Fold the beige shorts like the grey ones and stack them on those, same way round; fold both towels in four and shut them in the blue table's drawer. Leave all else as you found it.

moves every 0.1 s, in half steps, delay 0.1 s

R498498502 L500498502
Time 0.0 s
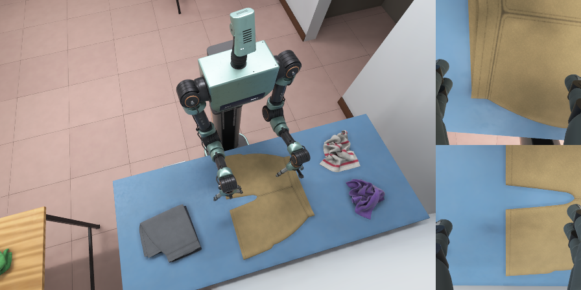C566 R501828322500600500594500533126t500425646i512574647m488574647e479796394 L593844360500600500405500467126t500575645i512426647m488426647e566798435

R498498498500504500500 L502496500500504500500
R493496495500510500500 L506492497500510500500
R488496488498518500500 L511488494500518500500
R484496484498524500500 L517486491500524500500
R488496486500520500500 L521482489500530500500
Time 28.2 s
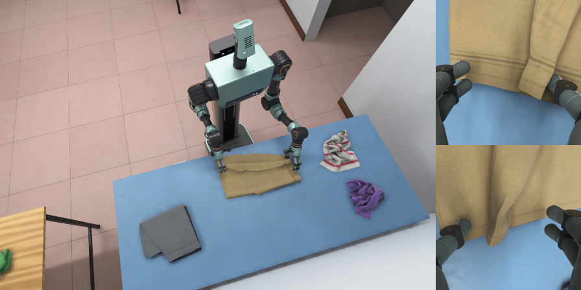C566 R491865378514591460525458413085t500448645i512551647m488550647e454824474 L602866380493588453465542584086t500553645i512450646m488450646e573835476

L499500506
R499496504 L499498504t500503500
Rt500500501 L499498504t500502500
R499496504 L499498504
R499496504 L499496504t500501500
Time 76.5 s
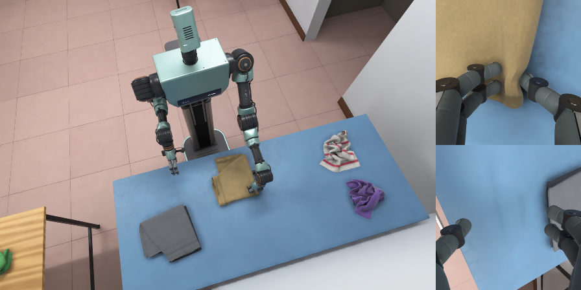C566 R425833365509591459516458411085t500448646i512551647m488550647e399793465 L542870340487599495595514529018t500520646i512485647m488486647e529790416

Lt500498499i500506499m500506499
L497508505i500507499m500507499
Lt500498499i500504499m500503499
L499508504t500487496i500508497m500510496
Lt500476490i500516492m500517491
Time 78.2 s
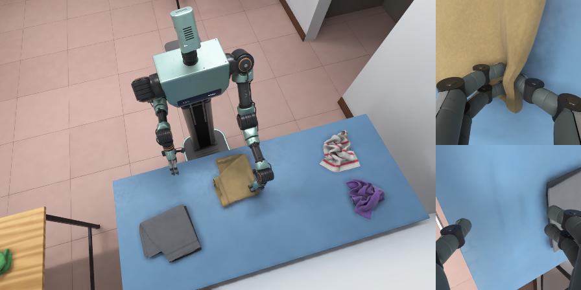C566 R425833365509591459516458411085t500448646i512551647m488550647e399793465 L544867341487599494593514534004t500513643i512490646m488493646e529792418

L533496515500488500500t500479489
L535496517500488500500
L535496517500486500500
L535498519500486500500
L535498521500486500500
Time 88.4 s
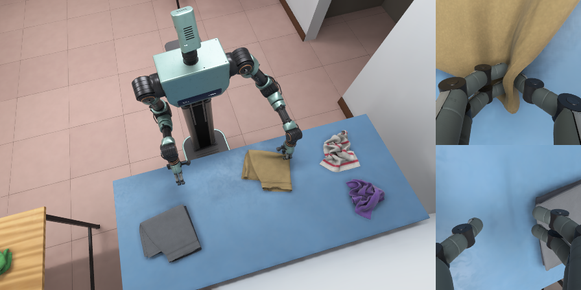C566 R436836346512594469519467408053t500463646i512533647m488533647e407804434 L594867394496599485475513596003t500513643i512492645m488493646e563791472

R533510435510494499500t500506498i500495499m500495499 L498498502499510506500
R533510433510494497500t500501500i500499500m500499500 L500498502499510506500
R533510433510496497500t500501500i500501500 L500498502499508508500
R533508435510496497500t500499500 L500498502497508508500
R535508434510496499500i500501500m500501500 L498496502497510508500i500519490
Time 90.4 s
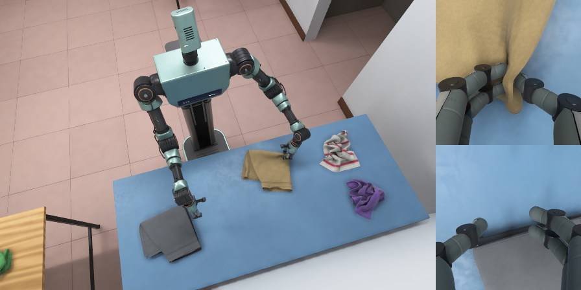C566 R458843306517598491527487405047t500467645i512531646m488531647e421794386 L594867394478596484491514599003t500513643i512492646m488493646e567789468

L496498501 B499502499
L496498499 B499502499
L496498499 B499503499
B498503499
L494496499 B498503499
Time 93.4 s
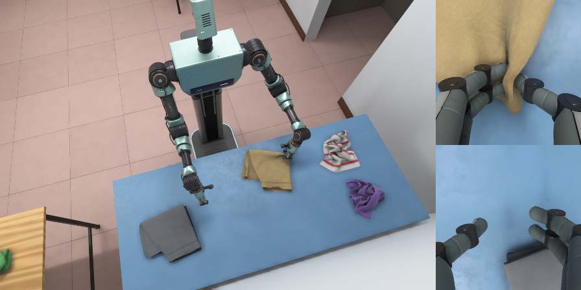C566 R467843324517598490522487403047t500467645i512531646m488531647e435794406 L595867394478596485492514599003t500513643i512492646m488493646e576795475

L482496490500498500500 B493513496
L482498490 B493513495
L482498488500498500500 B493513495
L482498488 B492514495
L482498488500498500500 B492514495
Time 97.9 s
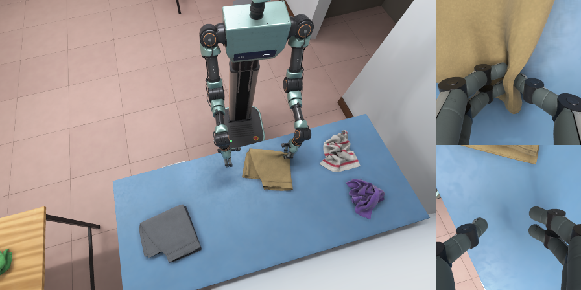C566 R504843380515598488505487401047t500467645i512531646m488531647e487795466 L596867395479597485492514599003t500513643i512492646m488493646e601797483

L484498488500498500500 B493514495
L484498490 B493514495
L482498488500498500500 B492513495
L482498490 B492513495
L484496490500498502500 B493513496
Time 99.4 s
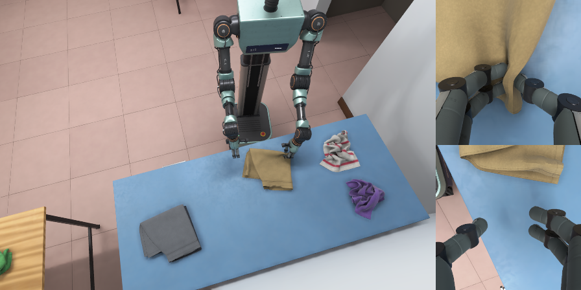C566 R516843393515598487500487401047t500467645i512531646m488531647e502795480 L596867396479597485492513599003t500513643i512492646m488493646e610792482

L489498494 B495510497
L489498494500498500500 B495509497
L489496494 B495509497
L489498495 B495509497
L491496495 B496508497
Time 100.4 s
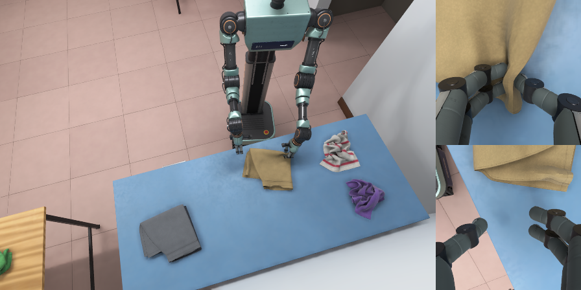C566 R521843399514598487498487401047t500467645i512531646m488531647e510795487 L597867396479597485492513599003t500513643i512492646m488493646e615788481

L494498499 B497506498
L493498497500498500500 B497506498
L494498499 B498505498
L496496499 B497504498
L496496499 B498504499
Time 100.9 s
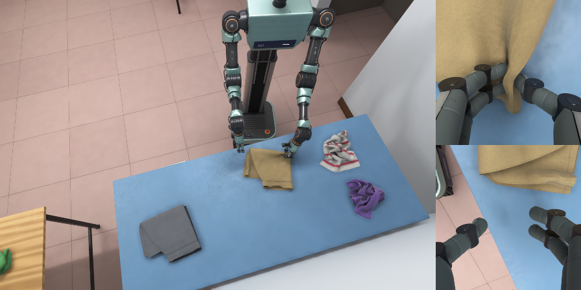C566 R523843401514598487497487401047t500467645i512531646m488531647e512795488 L597867396479597485492513599003t500513643i512492646m488493646e616786481

L494496499 B498504499
L496496501 B498504499
L498498500
L498498500 B499502499
B499502499
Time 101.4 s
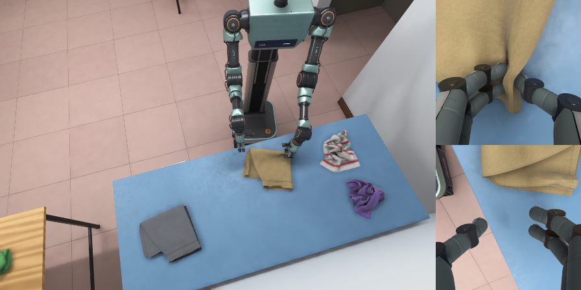C566 R524843402514598486497487401047t500467645i512531646m488531647e513795490 L597867396479597485492513599003t500513643i512492646m488493646e617785480

L498496500
L500496502 B499501499
hold
hold
hold
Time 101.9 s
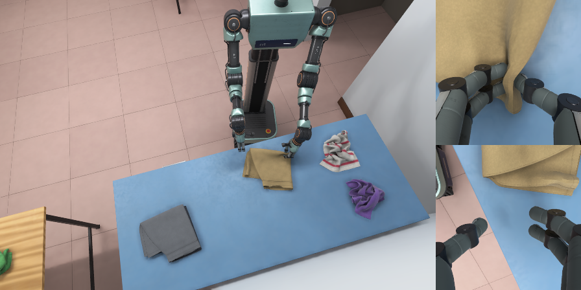C566 R524843403514598486497487401047t500467645i512531646m488531647e514795490 L597867396479597485492513599003t500513643i512492646m488493646e618785480

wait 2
R508502503
R517508504
R525516506500500498500
R529520508499502496500
R536524509
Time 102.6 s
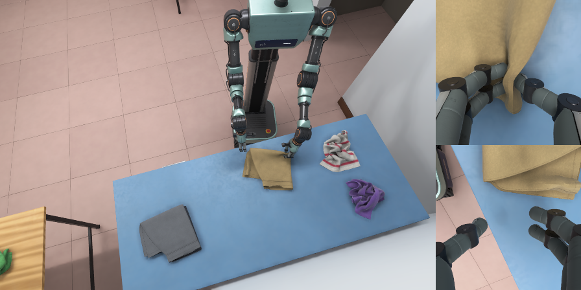C566 R528845403515598486496487401047t500467645i512531646m488531647e516795491 L597867396479597485492513599003t500513643i512492646m488493646e618785480

R540526508500502498500
R540528508
R539526506497500496500
R537524507
R533522507499502496500
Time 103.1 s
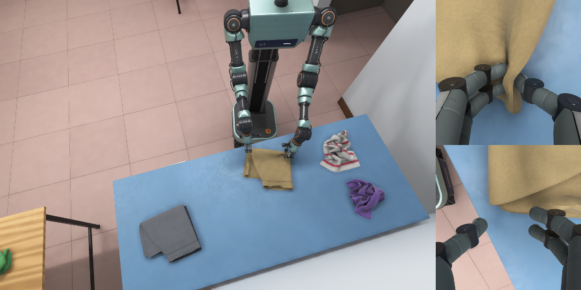C566 R536852405517598486495487401047t500467645i512531646m488531647e521795493 L597867396479597485492513599003t500513643i512492646m488493646e618785480

R527518506
R519512503
R511504505
hold
R500498502
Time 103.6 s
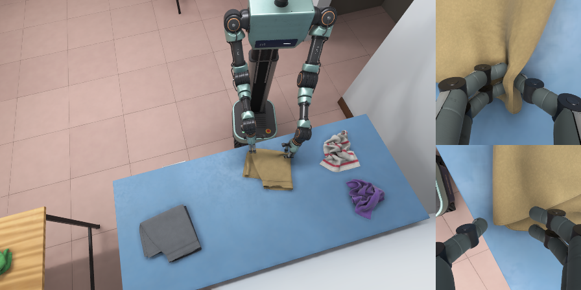C566 R543856406518597486494487401047t500467645i512531646m488531647e525795494 L597867396479597485492513599003t500513643i512492646m488493646e618785480

hold
hold
R503502504
R507508505500502498500
R513516506499504496500
R517520506499504494500
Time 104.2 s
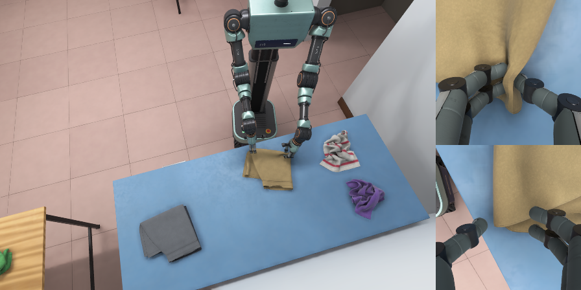C566 R543857406519597486493487401047t500467645i512531646m488531647e525795494 L597867396479597485492513599003t500513643i512492646m488493646e618785480

R517524506499504494500
R515526506499504494500
R511528505499504494500
R507528503499504494500
R503528504
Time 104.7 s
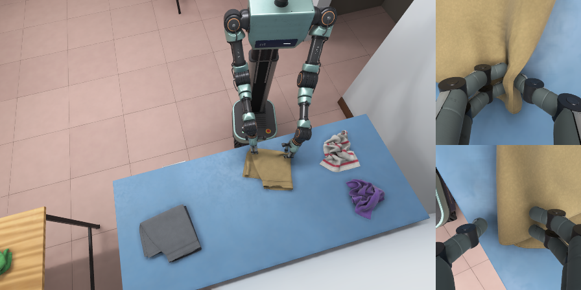C566 R548865407523596485489487402047t500467645i512531646m488531647e525795494 L597867396479597485492513599003t500513643i512492646m488493646e618785480

R503526504
R501520504
R500514502
R500508502
hold
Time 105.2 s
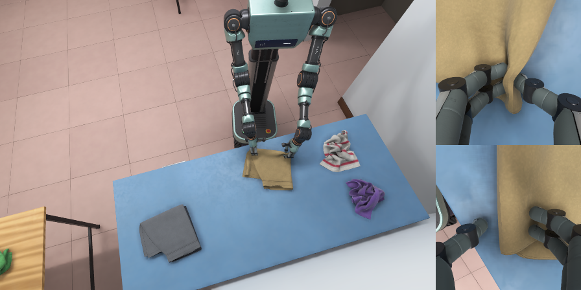C566 R548870407524596484488487402047t500467645i512531646m488531646e525795493 L597867396479597485492513599003t500513643i512492646m488493646e618785480

hold
Rt500500501m500502501
hold
Rt500505500i500495500m500496501
R498504500t500505500
R498504498t500505500i500495500m500496500
R500504498t500505500i500495500m500495500
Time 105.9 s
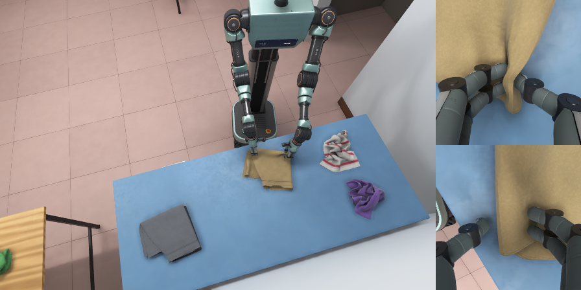C566 R548870406524596483488486402039t500471646i512527646m488528646e524795493 L597867396479597485492513599003t500513643i512492646m488493646e618784480

R500504498t500505500i500495500m500496500
R498504500t500505500i500495500m500496501
R498504500t500505500i500495500m500497501
R500504500t500505500i500495500m500497501
R500504500t500505500i500495500m500496501
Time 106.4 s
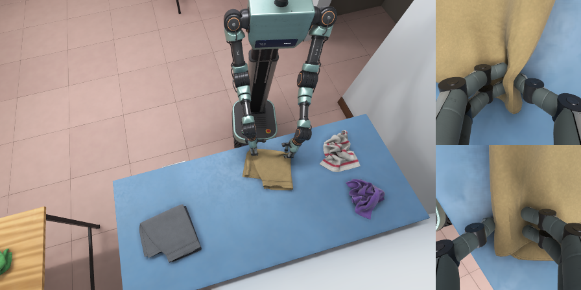C566 R548870405524596483488486402027t500478646i512521646m488523646e524794491 L597867396479597485492513599003t500513643i512492646m488493646e618784480

R498504500t500506500i500495500
R498504498t500506500i500495500m500496501
R498506498t500506499i500495500m500496500
R500506498t500501499i500495500m500495500
R500506500i500494499m500495500
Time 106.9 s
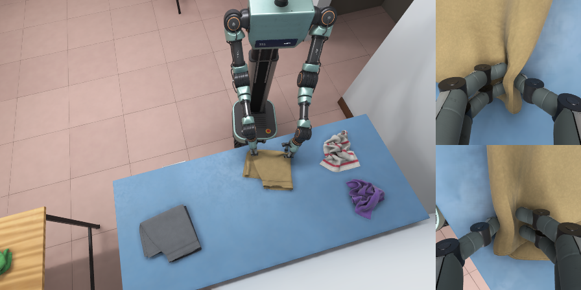C566 R548870403524596483488486402018t500482646i512516647m488519647e524793490 L597867396479597485492513599003t500513643i512492646m488493646e618784480

R500506500i500494500
R500506500i500494500m500496501
R500508500t500501500i500494500m500496501
R498508500i500493499m500496500
R498508500t500501500i500492499m500495500
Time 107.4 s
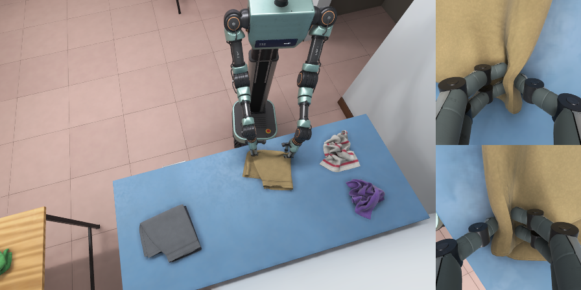C566 R547870402524596483488486402014t500481646i512510648m488513646e524792488 L597867396479597485492513599003t500513643i512492646m488493646e618784480

Ri500492499
Ri500492499m500496501
Ri500496498m500501500
Rt500513495i500489494m500494497
Rt500524490i500482490m500486494
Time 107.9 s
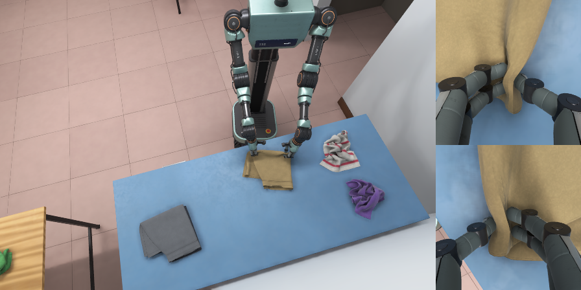C566 R547870401524596483488486402013t500479646i512506648m488511646e523791487 L597867396479597485492513599003t500513643i512492646m488493646e618784480

Rt500531484i500476486m500479490
Rt500528486
Rm500482492
Rm500483492
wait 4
R499496504 L500490500
R498486502502498500500 L500482500
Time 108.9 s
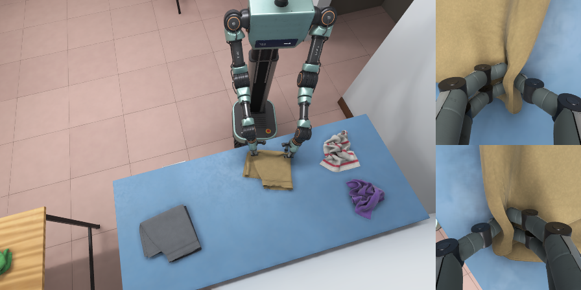C566 R548870401524596483488486402004t500485644i512505647m488507645e524792487 L597866396479597485492513599003t500513643i512492646m488493646e618784480

R499472496502498498500 L500472498498502502500
R499458490500496498500 L501466496
R498450486499496496500 L503460493498504502500
R500444484 L501456494496504503500
R500446484498498498500 L501454492494502503500
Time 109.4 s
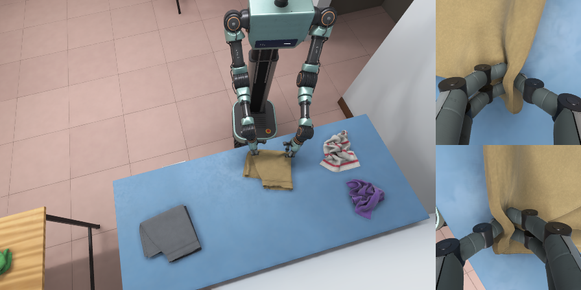C566 R547861399527595485490487401002t500487643i512505647m488506644e523791486 L597859394477596484494515599003t500513643i512492646m488493646e618786481

R499446482494498499500 L501454490494500503500
R499448482494498501500 L500452488494498503500
R499446478492498501500 L500452486494498501500
R501448476492500501500 L502452484494498501500m500520490
R500450474492500499500 L501450482492498501500
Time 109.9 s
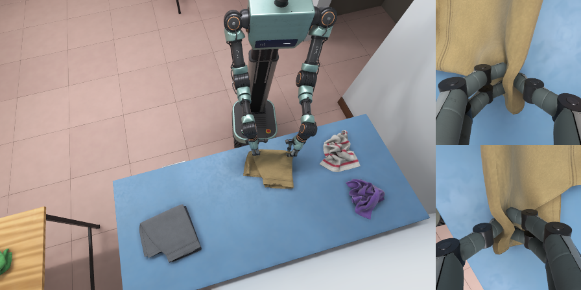C566 R547847392527594479491481402002t500487643i512505647m488506644e524789484 L597846390476595479493520598003t500513643i512492646m488493646e617786482

R500450474492500499500 L501450482492498501500
R499450476492498501500 L501450482492500501500i500520490
R499446476492498501500 L501448482494500501500
R501448476492500501500 L501450482494498501500
R501448476492500501500 L501448482492498501500
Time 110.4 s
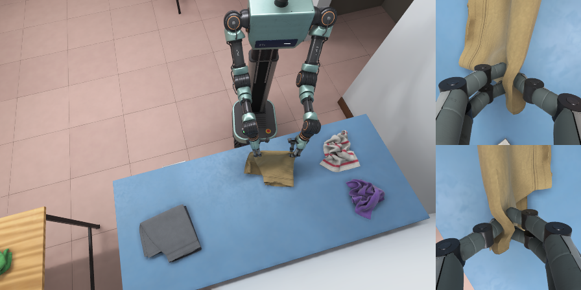C566 R547835386527593474492475403002t500487643i512505647m488506644e524787481 L597836385476593473492525596003t500513643i512492646m488494646e617785481

R501448476492500501500 L501448482492498501500
R499448478492500501500 L500448484492498501500
R499446480492502501500 L500446484492498501500
R499448482492502501500 L500448484494498501500
R499448480492502501500 L501448482492498499500
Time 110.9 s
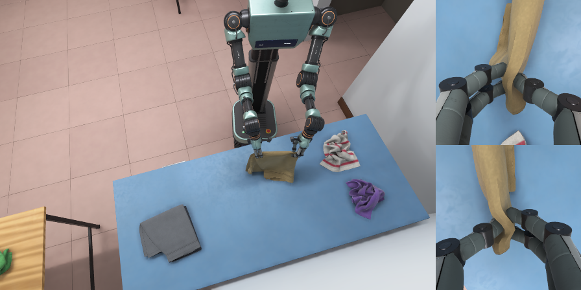C566 R548823379526591468491469405001t500487643i512505647m488506645e525783477 L597823379476591467490532594003t500513643i512492646m488494646e616783478

R499446480492500501500 L501448482492498499500
R499446480492500501500 L500446484492498501500
R499446482492500501500 L500444484492498501500
R499448482492502501500 L500448484492498501500
R499448482492502501500 L500448484492498499500
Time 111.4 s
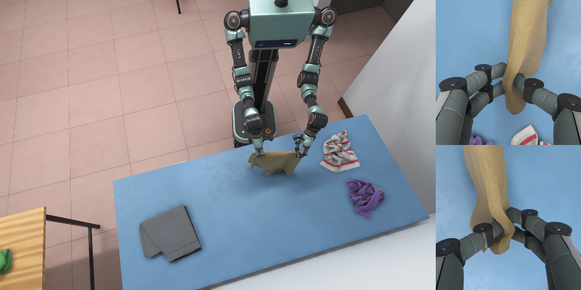C566 R548810373525589461491462408001t500487643i512505647m488506645e526779473 L597810374477589460488538592003t500513643i512492646m488494646e616779475

R500454486494502501500 L500452486
R500460488494500501500 L500460488496500501500
R501470492 L501470492496500501500
R500484498498500500500 L502484500t500479489
hold
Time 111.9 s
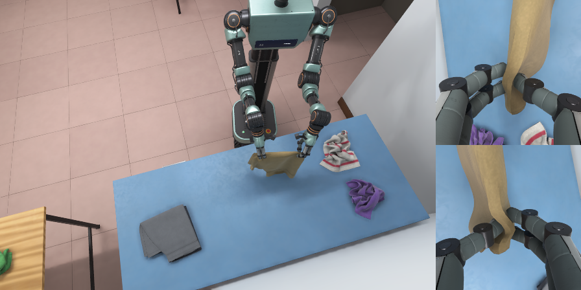C566 R548800369524587457491458410001t500487643i512505647m488507645e526775469 L597800370477587456487542590003t500513642i512492646m488494646e615775471

L501496504
hold
hold
hold
hold
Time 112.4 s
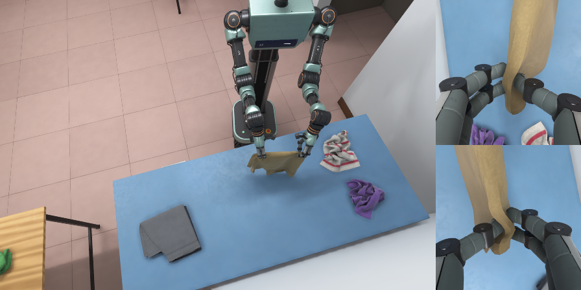C566 R548800369524587457490458410001t500487643i512505647m488507645e526775469 L597800370477587456487542590003t500513642i512492646m488494646e615775471

R499496504
hold
hold
hold
hold
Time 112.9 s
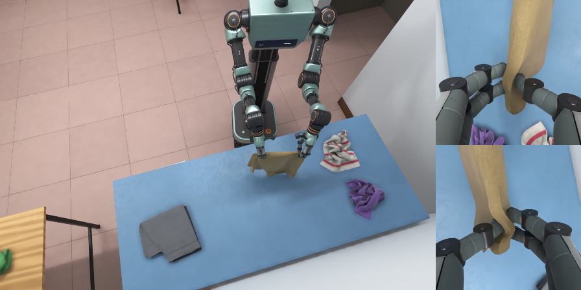C566 R548800369524587457490458410001t500487643i512505647m488507645e526775469 L597800370477587456487542590003t500513642i512492646m488494646e615775471

hold
hold
hold
hold
hold
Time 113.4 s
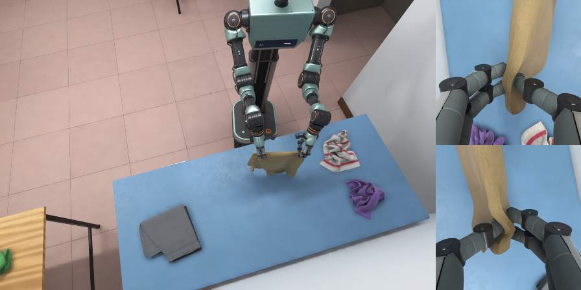C566 R548800369524587457490458410001t500487643i512505647m488507645e526775469 L597800370477587456487542590003t500513642i512492646m488494646e615775471

hold
hold
hold
hold
hold
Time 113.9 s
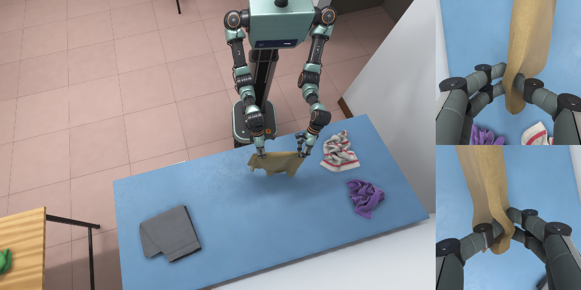C566 R548800369524587457490458410001t500487643i512505647m488507645e526775469 L597800370477587456487542590003t500513642i512492646m488494646e615775471

hold
hold
hold
hold
hold
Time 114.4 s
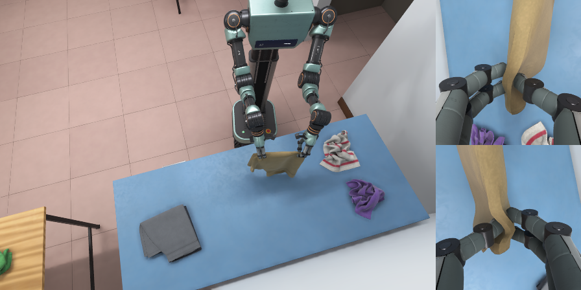C566 R548800369524587457490458410001t500487643i512505647m488507645e526775469 L597800370477587456487542590003t500513642i512492646m488494646e615775471

hold
hold
hold
hold
hold
